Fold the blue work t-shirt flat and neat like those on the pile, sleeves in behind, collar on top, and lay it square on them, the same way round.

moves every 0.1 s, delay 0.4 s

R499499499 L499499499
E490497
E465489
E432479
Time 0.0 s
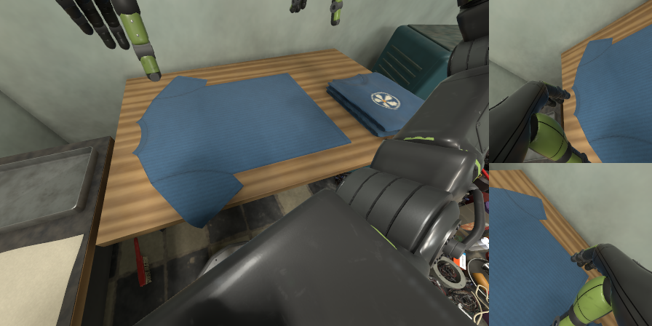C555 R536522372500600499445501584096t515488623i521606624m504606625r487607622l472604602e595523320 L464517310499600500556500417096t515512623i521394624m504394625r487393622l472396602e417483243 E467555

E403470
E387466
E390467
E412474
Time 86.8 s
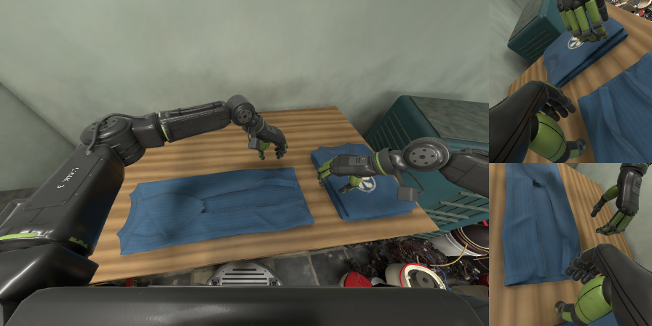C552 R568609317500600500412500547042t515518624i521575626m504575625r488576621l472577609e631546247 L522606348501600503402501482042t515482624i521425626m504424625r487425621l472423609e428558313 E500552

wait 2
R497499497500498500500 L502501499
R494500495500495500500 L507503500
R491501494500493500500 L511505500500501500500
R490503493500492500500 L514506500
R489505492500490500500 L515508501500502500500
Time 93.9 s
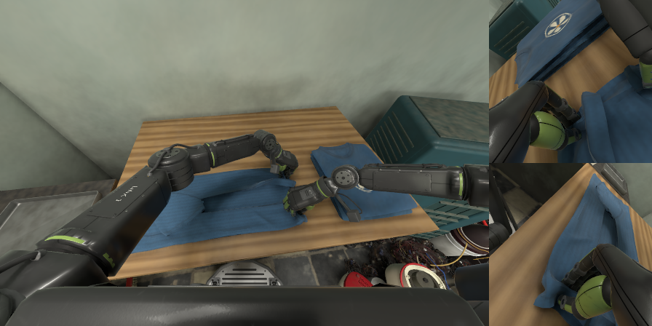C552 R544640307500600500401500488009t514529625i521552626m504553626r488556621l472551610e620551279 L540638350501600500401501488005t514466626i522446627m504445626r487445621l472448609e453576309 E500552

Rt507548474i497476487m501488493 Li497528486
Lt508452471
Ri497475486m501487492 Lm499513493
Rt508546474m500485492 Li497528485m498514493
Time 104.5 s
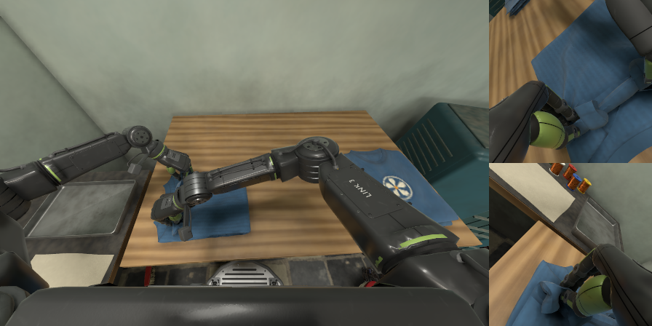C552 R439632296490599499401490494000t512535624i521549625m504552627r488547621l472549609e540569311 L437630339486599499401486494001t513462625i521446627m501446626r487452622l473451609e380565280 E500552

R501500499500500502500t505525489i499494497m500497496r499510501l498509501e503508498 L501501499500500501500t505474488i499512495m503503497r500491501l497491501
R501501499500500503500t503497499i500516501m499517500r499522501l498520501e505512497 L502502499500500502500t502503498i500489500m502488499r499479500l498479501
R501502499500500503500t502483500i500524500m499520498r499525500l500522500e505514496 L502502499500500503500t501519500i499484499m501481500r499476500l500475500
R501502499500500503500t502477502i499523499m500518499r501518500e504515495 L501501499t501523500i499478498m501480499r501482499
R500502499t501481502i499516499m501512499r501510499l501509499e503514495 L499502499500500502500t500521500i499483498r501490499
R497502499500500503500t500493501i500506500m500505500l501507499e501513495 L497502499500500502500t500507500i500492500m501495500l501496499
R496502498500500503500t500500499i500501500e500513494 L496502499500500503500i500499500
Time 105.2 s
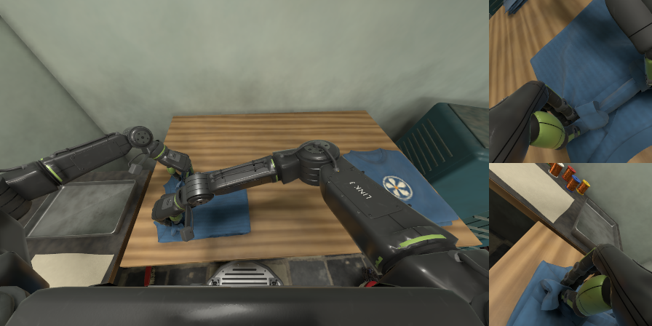C552 R439632296487599499401487494002t513538623i522554626m504556627r487556622l470558610e542572311 L437631339485599499401485494003t514461624i522444627m503443625r487443623l470442610e381565280 E500552

R496500499500500503500t500502500i500499500e499512494 L495501499t500498500
R495500499501500503500e498511494 L495500499500500502500m500501500
R495500499500500503500i500499500e498511494 L494500498500500502500i500501500
R495498498500500503500e498511494 L494499499500500502500
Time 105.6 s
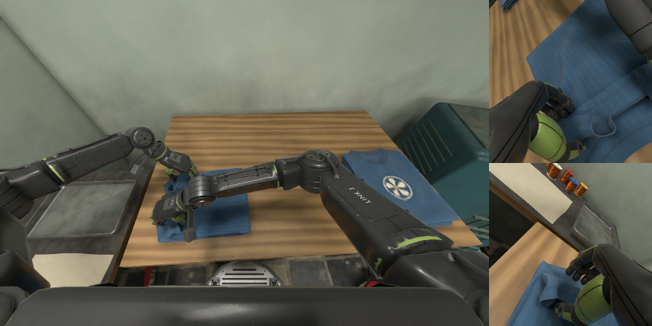C552 R438634296484599499402484494044t515517625i521576625m504575626r488575622l472575610e543578309 L436632339482598499402482494045t515484624i521423625m504423625r487425622l472424609e381565280 E500552

R495499498500500503500e497511494 L494499499500500502500
R494499499500500503500e497510494 L494499499500500503500
R494499499500500503500e496510494 L493498499
R494498499500500503500e496510493 L493498499500500502500
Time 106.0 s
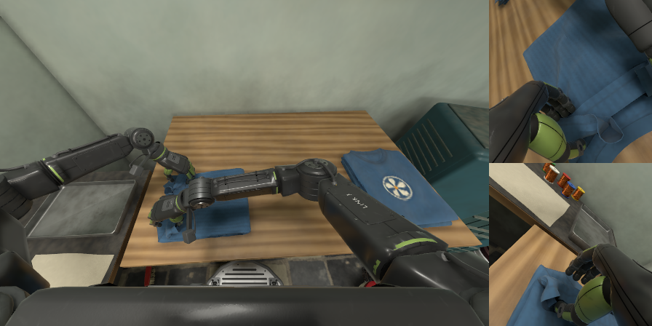C552 R435634296480598499402479494042t515518625i521576625m504575626r488576621l472578609e543583306 L433633339479598499402479494042t515482624i521424625m504424625r487424622l472423609e381565280 E500552

R494499499e495508494 L493499499500500502500
R494499498 L493499499
R494499498 L493499499
R493499499 L493498499
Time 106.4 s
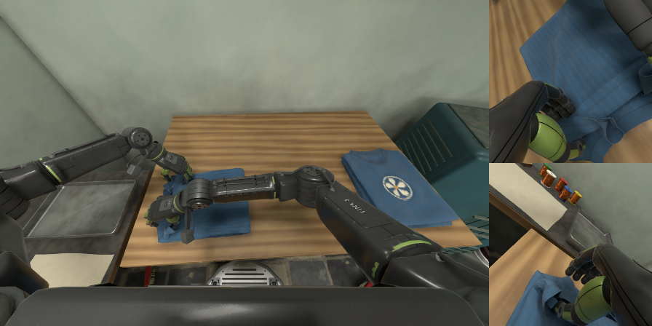C552 R432634295475597499403475494042t515519625i521575625m504575626r488576621l472578609e543588304 L430633339476597498403476494042t515482624i521425625m504424625r487424622l472423609e380564280 E500552

R493499499 L493499499
R493499498 L492499499
R493499498 L492499498
R493499498 L492499498
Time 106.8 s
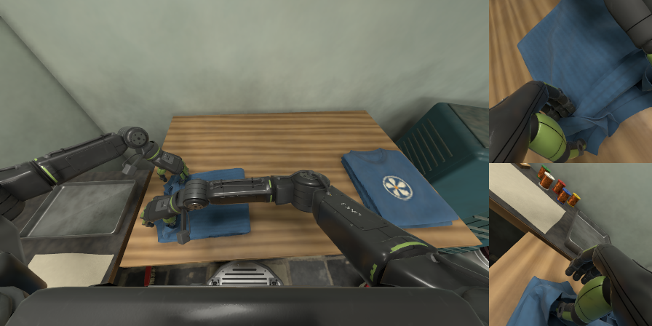C552 R429634295474597498404474494042t515519625i521575625m504575626r488576621l472578609e540590302 L427633339474597498404474494042t515482624i521425625m504424625r487424622l472423609e379563279 E500552

R493498499 L493499499
R493498499 L493499499
R493498499 L492499499
R493499499 L491498498
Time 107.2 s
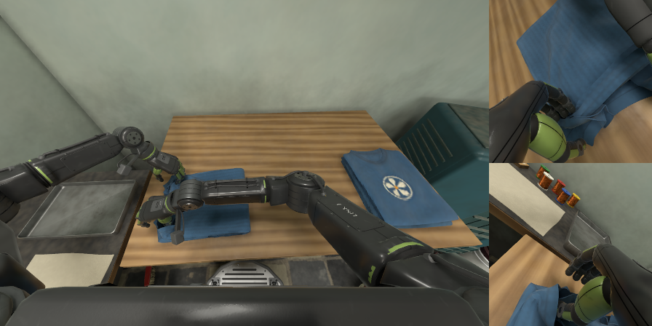C552 R426634295474597498404474494042t515519625i521575625m504575626r488576621l472578609e537589301 L423633339474597498404474494042t515482624i521425625m504424625r487424621l472423609e378563277 E500552

R494499498 L493498498
hold
hold
R501498499
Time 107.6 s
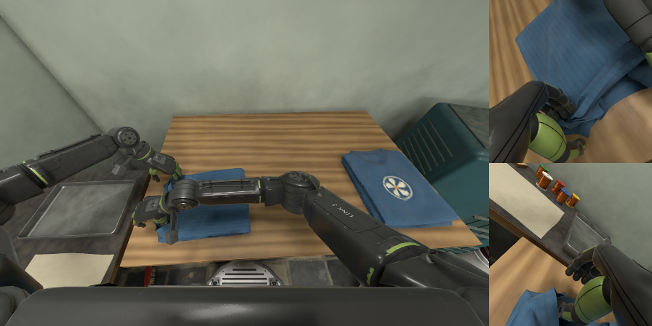C552 R423634295474597498404474494042t515519625i521575625m504575626r488576621l472578609e533589301 L419633339474597498404474494042t515482624i521425625m504424625r487424621l472423609e378563276 E500552

hold
hold
R501496499500501501500 L500496499
R501493499500502501500 L499493499
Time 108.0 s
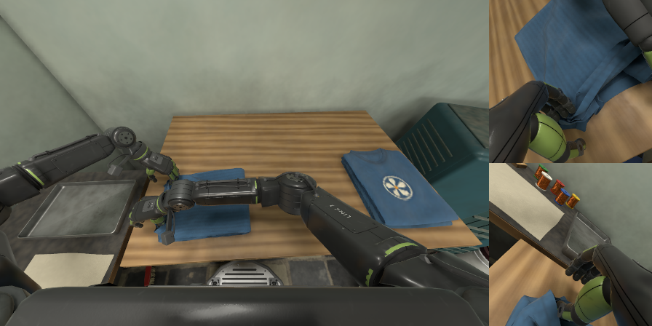C552 R421634295474597498404474494042t515519625i521575625m504575626r488576621l472578609e532589300 L417633338474597498404474494042t515482624i521425625m504424625r487424621l472423609e377563275 E500552

R501490499500503500500 L499490499
R501489499500503500500 L500489499
R500488499501503500500 L500488499
R501487499501503500500 L500487500
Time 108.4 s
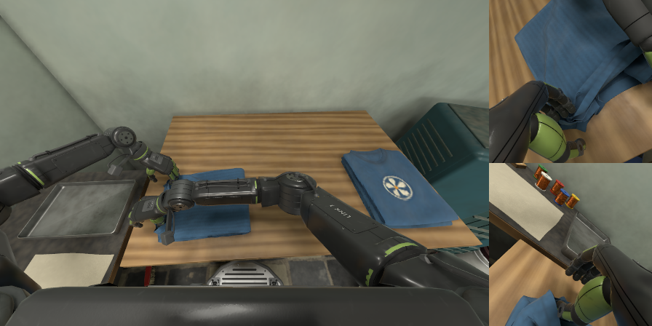C552 R421634295474596499404474495042t515519625i521575625m504575626r488576621l472578609e532589300 L417632338474597498404474494042t515482624i521425625m504424625r487424621l472423609e377562275 E500552

R501486498500504500500 L500487500
R501486499500505500500 L500486500
R502486499499506499500 L501485500
R504486499499509499500 L502485502
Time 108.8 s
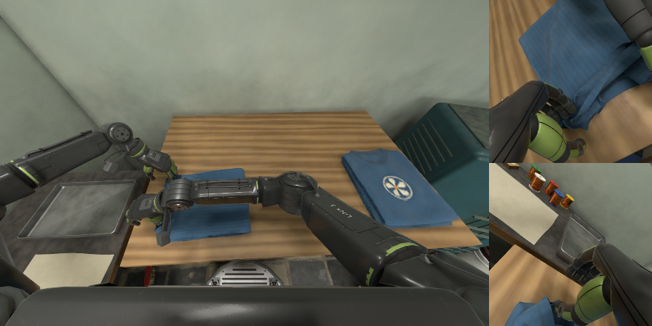C552 R421630295474596500404474499042t515519625i521575625m504575626r488576621l472578609e532589300 L417628338474597498404474494042t515482624i521425625m504424625r487424621l472423609e376561274 E500552

R510485500499512498500e502500501 L504485503
R518484502498514497500e507494506 L507484505499500499500
R526484504498514497500e513489511 L511483507
R533484506498515497500e518484514 L514482509499500499500e507494513
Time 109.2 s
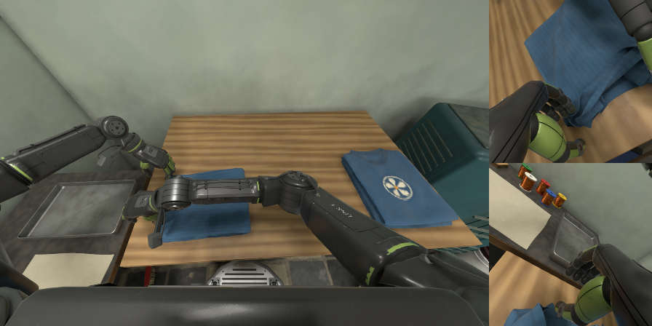C552 R421624295474597501404474506042t515519625i521575625m504575626r488576621l472578609e532588300 L417623339474597498404474494042t515482624i521425625m504424625r487424621l472423609e376559274 E500552

R540484507497516496500e523483514 L516483511498500499500
R545484508497517496500e526488511 L518483512499500498500
R548487509497517496500 L520485512499500498500
R549489509497517496500 L521486511
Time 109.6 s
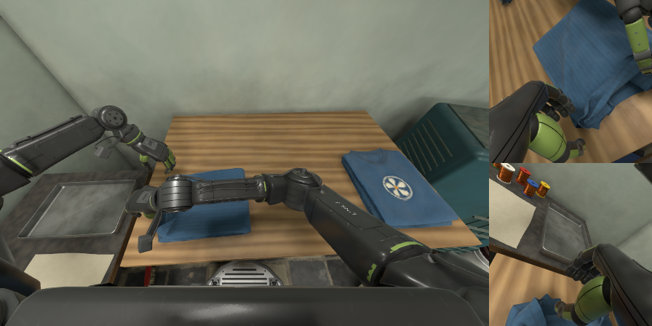C552 R428618296478598504406478525042t515519625i521575625m504575626r488576621l472578609e536587303 L419616341475597498403475495042t515482624i521425625m504424625r487424621l472423609e377558277 E500552

R548491509497517495500 L522489511499500499500
R547494509497517495500 L521492510
R544497509496517497500e527499499 L521494509499500499500
R541499508495517498500 L521495508499500499500
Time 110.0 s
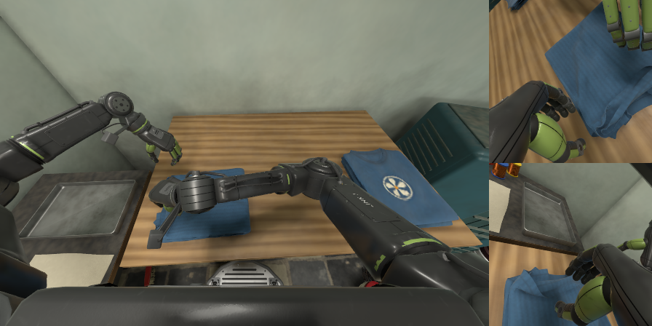C552 R446612300484599504414484549042t515519625i521575625m504575626r488576621l472578609e547582307 L426610346478597496403478495042t515482624i521425625m504424625r487424621l472423609e381556283 E500552

R540500508495517499500 L521496507499501499500
R540501508495517499500 L521496507
R540501508494517499500 L522497507
R539500508494517499500 L521497508499500499500
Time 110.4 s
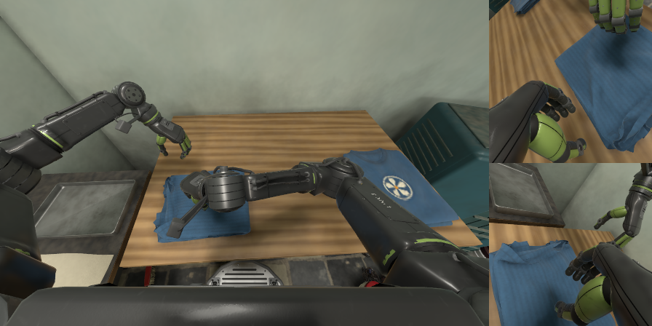C552 R466609304490599503429491570042t515519625i521575625m504575626r488576621l472578609e559582307 L435606351479598494402479496042t515482624i521425625m504424625r487424621l472423609e387556290 E500552

R538500508495516499500e527499492 L521497507
R537501508496516499500e527498491 L521497507
R536502508496515499500e527498490 L521498507500501500500
R535502507496515500500 L521498506
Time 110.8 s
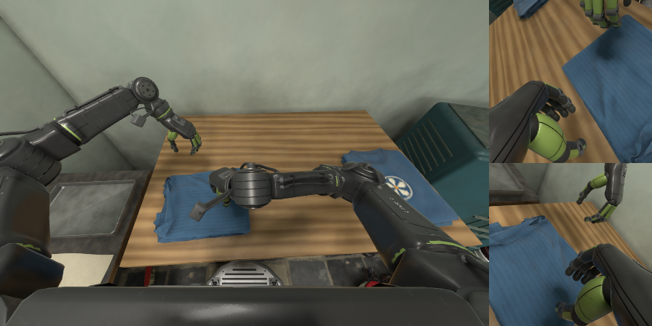C552 R483609308491600497449498586042t515519625i521575625m504575626r488576621l472578609e571584304 L444605355480598493402480497042t515482624i521425625m504424625r487424621l472423609e393556296 E500552

R533503507496514500500 L520498505499501499500
R531503507496513500500 L519498506
R529503506496512499500 L518498506e516498509
R528503506496512499500 L517498505e515496509
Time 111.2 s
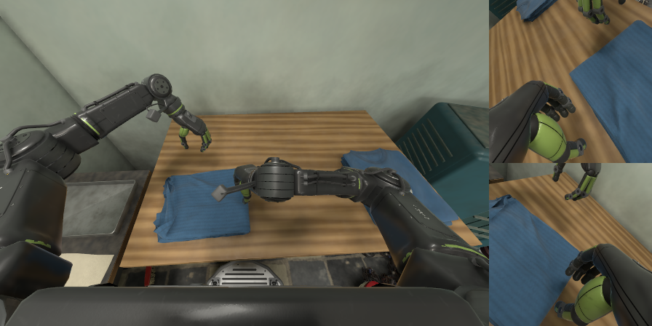C552 R498610312491599492471505596042t515519625i521575625m504575626r488576621l472578609e583584300 L452605358481598492402481498042t515482624i521425625m504424625r487424621l472423609e399557301 E500552

R525503505497511500500 L515498504500500500500
R523503505498509500500 L514499503
R520502504498508499500 L513499503500500499500
R518503504497508499500 L512499503
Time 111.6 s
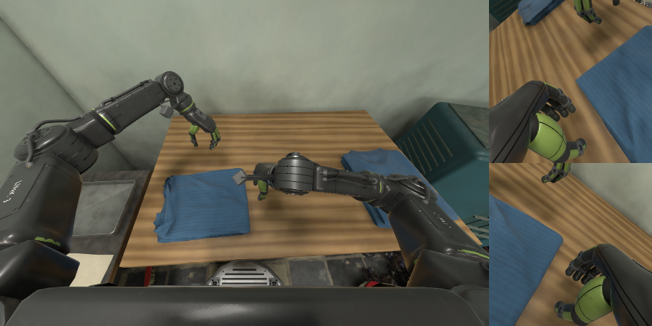C552 R512612315489599488490511599042t515519625i521575625m504575626r488576621l472578609e592584294 L460604361482598491402482499042t515482624i521425625m504424625r487424621l472423609e406556305 E500552

R516503503498507500500 L510499502
R513502502499506500500 L508499502499500500500
R508500501 L505499501
hold
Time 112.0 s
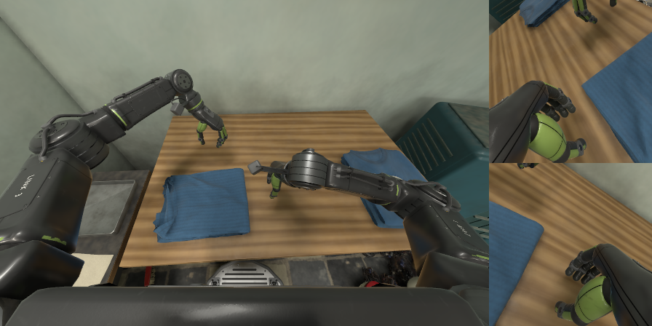C552 R522613317488598486505515599042t515519625i521575625m504575626r488576621l472578609e599583290 L467604363482598490402482499042t515482624i521425625m504424625r487424621l472423609e411556308 E500552

hold
hold
hold
hold
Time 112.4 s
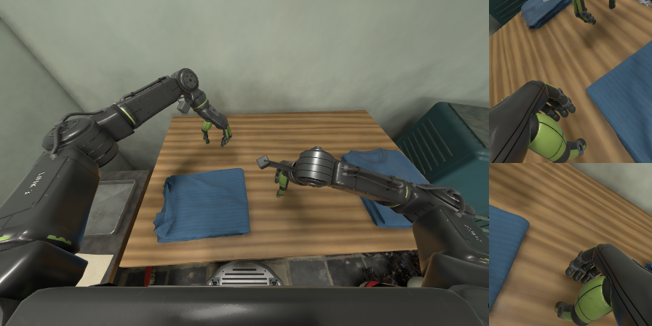C552 R527614319487598485513517598042t515519625i521575625m504575626r488576621l472578609e603582287 L470604364483598489402482499042t515482624i521425625m504424625r487424621l472423609e415556309 E500552

R498499499 L499499498
L498499498
hold
hold
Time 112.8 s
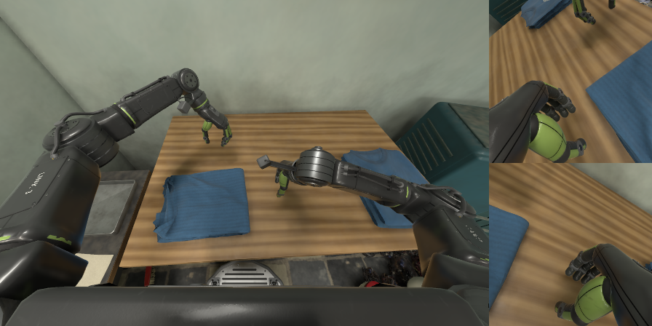C552 R527614319487598485513517598042t515519625i521575625m504575626r488576621l472578609e603582287 L470604364483598489402482499042t515482624i521425625m504424625r487424621l472423609e415556309 E500552

hold
hold
R498499501501499501500e501496501
R494498503502498502500e501496502
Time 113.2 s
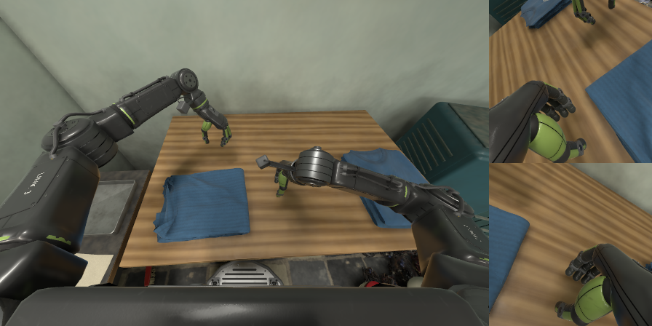C552 R527614319487598485513517598042t515519625i521575625m504575626r488576621l472578609e602582287 L470604364483598489402482499042t515482624i521425625m504424625r487424621l472423609e415556309 E500552

R491497505504497502500e498496504
R487495508506496503500e497499504 L500499499
R483494510508494505500e496498504
R479493512510492506500e497498504
R476491513512491506500e495497506
R472488513513489507500e495497506
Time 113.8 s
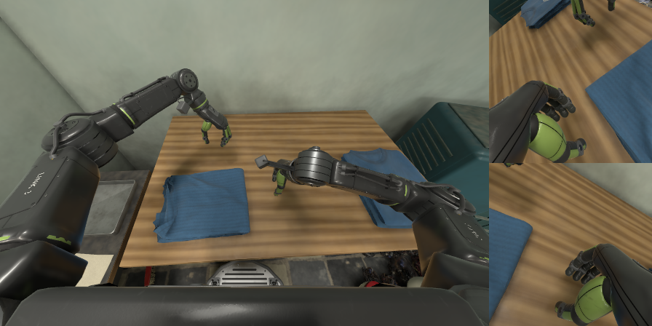C552 R525614320485598487510514598042t515519625i521575625m504575626r488576621l472578609e602581288 L470604364482598489402482499042t515482624i521425625m504424625r487424621l472423609e415556309 E500552

R469486512515487508500e496496506
R466483511517485508500e495495507
R463481508519482507500e494495508
R461479504520480507500e494494508
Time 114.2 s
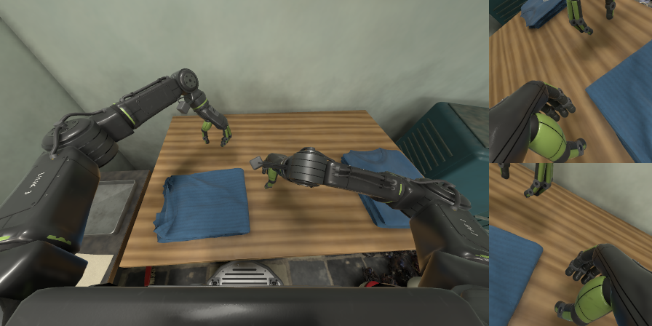C552 R516611326478598499499501600042t515519625i521575625m504575626r488576621l472578609e601580290 L470604364482598489402482499042t515482624i521425625m504424625r487424621l472423609e415556309 E500552

R460479499521478507500e494494508
R459478492522476506500e493493509
R459480485523473505500e493492509
R460481477524471504500e493491509
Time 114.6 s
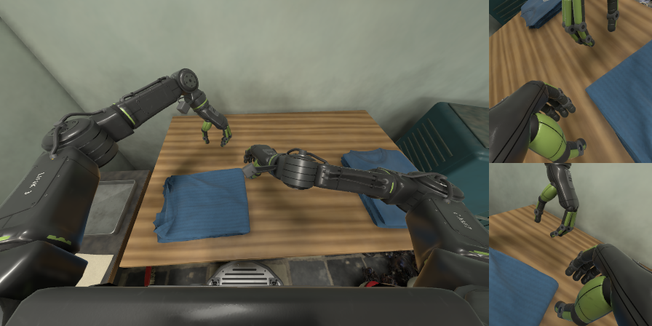C552 R501605332466593516477475594042t515519625i521575625m504575626r488576621l472578609e598578294 L470604364482598489402482499042t515482624i521425625m504424625r487424621l472423609e415556309 E500552

R463486469525469503500e492491509
R467491461525467501500e492491509
R472498454525465500500e492490509
R479502449525464498500e492486510
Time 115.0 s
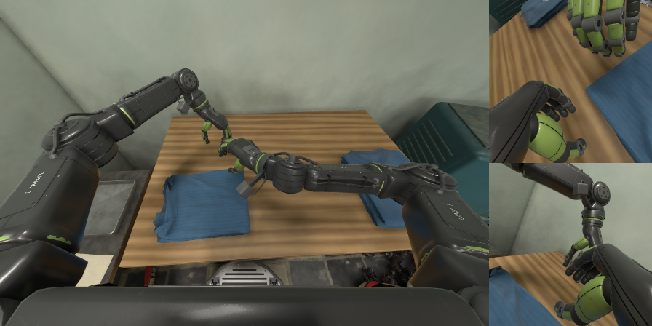C552 R482595330450582529451446568042t515519625i521575625m504575626r488576621l472578609e595575297 L470604364483598489402482499042t515482624i521425625m504424625r487424621l472423609e415556309 E500552

R487503444526462497500e491484510
R495503441528459496500
R503505442531458495500
R510508445536457496500e487477511
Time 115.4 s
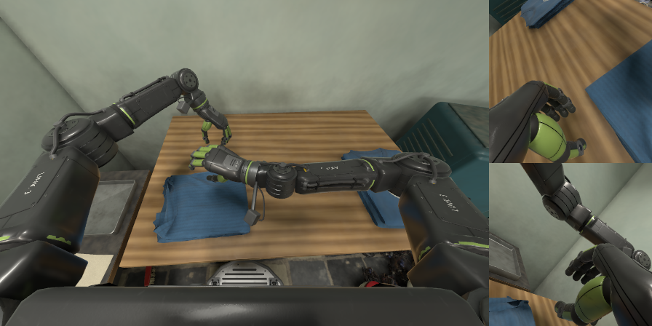C552 R467591315434569529432429514042t515519625i521575625m504575626r488576621l472578609e591571302 L470604364483598489402482499042t515482624i521425625m504424625r487424621l472423609e415556309 E500552

R515512451540456497500e485481510
R521517460543455496500e482480510
R526522472542455495500e482478510
R531526483540456494500e480479508
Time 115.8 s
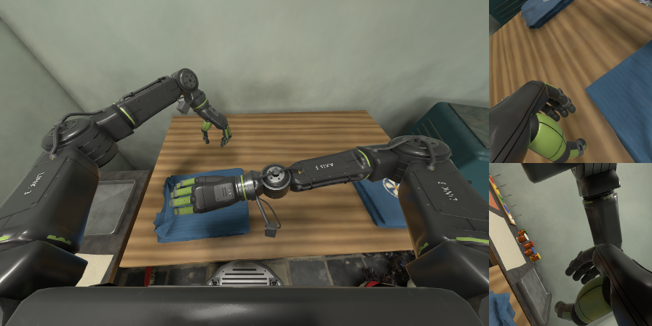C552 R464593290425564514440441445042t515519625i521575625m504575626r488576621l472578609e587561307 L470604364483598489402482499042t515482624i521425625m504424625r487424621l472423609e415556309 E500552

R533528493536458493500e482482507 Le502500501
R534527502534460492500e483484506
R533524511531462490500e481485505
R532519518528465489500e483483504
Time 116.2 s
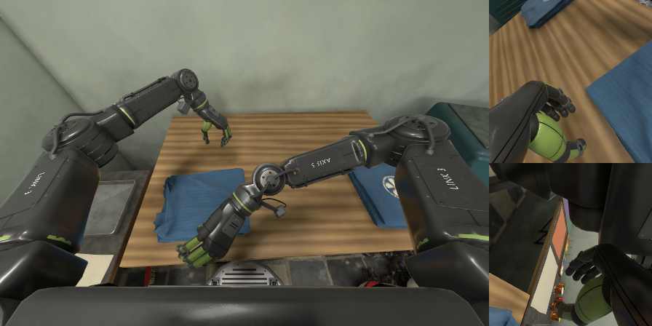C552 R473600273422563502493494400042t515519625i521575625m504575626r488576621l472578609e580552311 L470604364483598489402482499042t515482624i521425625m504424625r487424621l472423609e415556309 E500552

R529513524527468488500e483484503
R526508527525471488500e484485502
R523504528522474487500e486487502
R520500527519477488500e488488501
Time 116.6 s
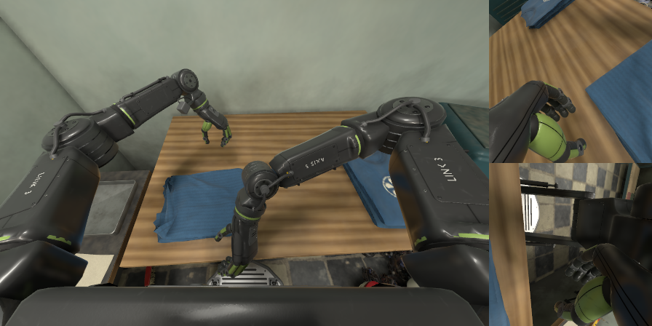C552 R487613273432573492550539423042t515519625i521575625m504575626r488576621l472578609e573545313 L470604364483598489402482499042t515482624i521425625m504424625r487424621l472423609e415556309 E500552

R516497525517480489500e490490501
R513495522515484490500e489492500
R510494519513487491500e490493500
R508494515510490493500e494494500
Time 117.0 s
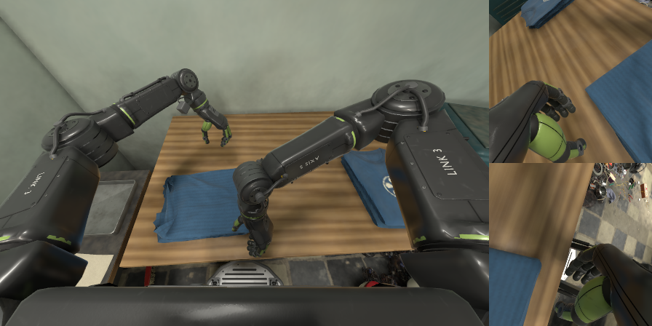C552 R499618285449586494583547469042t515519625i521575625m504575626r488576621l472578609e567539314 L470604364483598489402482499042t515482624i521425625m504424625r487424621l472423609e415556309 E500552

R505494511508493495500e495496500
R504496507505495496500e497498500
R502498503
hold
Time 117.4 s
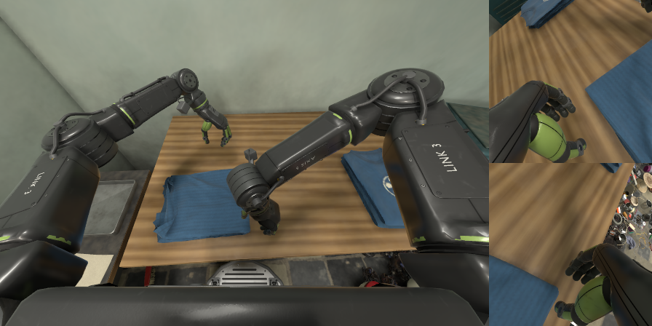C552 R506616295463593503593537502042t515519625i521575625m504575626r488576621l472578609e563535314 L470604364483598489402482499042t515482624i521425625m504424625r487424621l472423609e415556309 E500552

R500499499501500500500
hold
R501499499
hold
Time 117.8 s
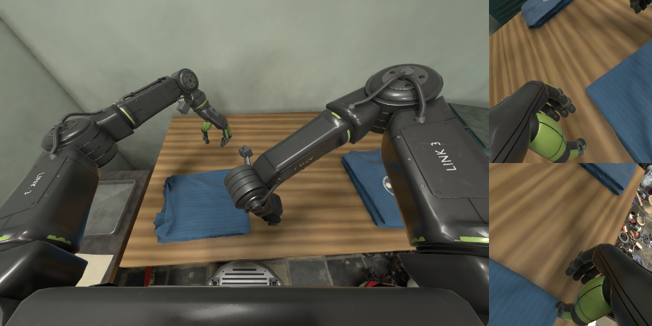C552 R508615299468594507594531512042t515519625i521575625m504575626r488576621l472578609e562533314 L470604364483598489402482499042t515482624i521425625m504424625r487424621l472423609e415556309 E500552

hold
R502499499
hold
hold
hold
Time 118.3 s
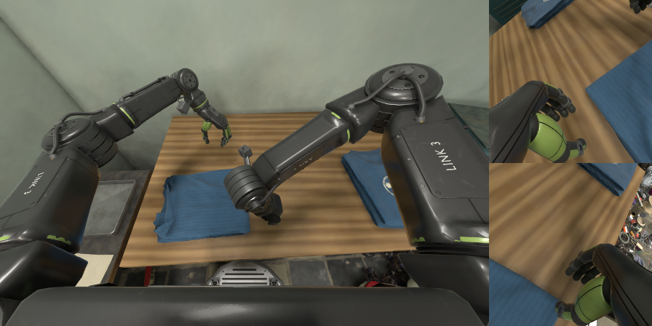C552 R508615300468594508594531512042t515519625i521575625m504575626r488576621l472578609e561533314 L470604364483598489402482499042t515482624i521425625m504424625r487424621l472423609e415556309 E500552

R500502498t500503500i500499500m500499500r500497500l500497500 L508501496t500497500i500501500m500501500r500503500l500502500
R499504498t501513498i500494499m500496499 L516504493500500501500t501483497i500508499m500504499
R499506498t500506499i500497500m500498499 L523506490500499502500t500492499i500503500m500502500r500502500
R499507498t501514497i500492499m500495499 L527508489500499503500t502480495i500511498m500507499
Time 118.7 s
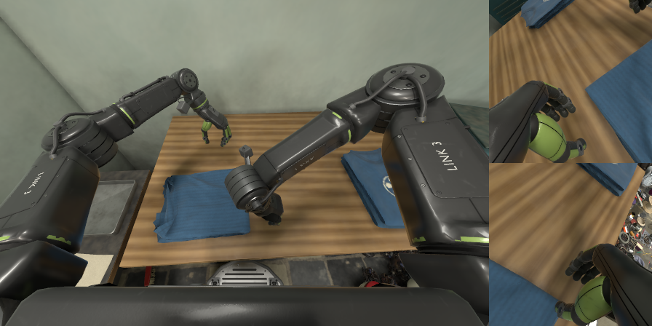C552 R508615300468594508594531512042t515519625i521575625m504575626r488576621l472578609e562533314 L470604364483598489402482499042t515482624i521425625m504424625r487424621l472423609e415556309 E500552

R498508497t499494501i500501501m500500501 L530510488500499503500t499508502i500497501m500500501
R497509497500501500500 L532512487500498503500e517502505
R497511498 L531514487500498503500
R497512498i500502500m500501500 L529515487500498503500
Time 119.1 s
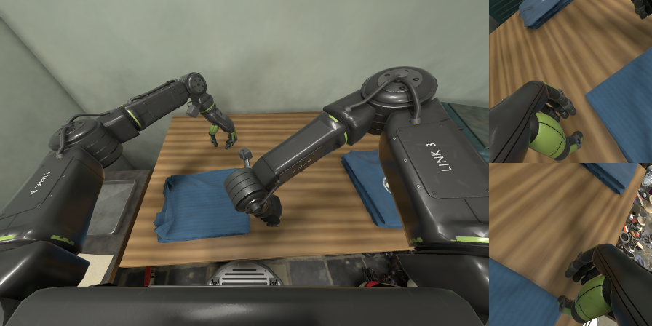C552 R508617299468594508594531512030t516527624i521571625m504573625r488573621l472575609e561535314 L477606362481597489402480498027t516471623i521430625m504427625r487427621l472424609e417557310 E500552

R497512497 L525518487500498504500
R496512497 L520518489500498504500
R496512497 L514518490500498503500
R497512497 L509518491500498503500
